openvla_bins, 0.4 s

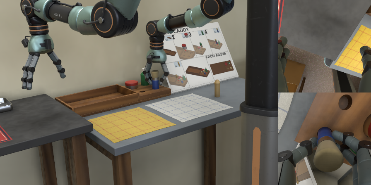R 75 -49 1712, 0 95 30, -92 -12 38, 22, tips 0 -19 145, 12 21 147, -12 18 146. L -305 -43 1263, 6 96 28, 60 -26 76, 126, tips 0 75 145, 12 -74 147, -12 -74 147. Base. Camera 510, -5 -96 -29

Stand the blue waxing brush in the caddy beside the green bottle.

128 128 128 128 128 128 70 128 118 129 128 137 129 128 137 128 128 128 128 128 128 128 255 128 128 128 128 128 128 128 128 128 128 128 128
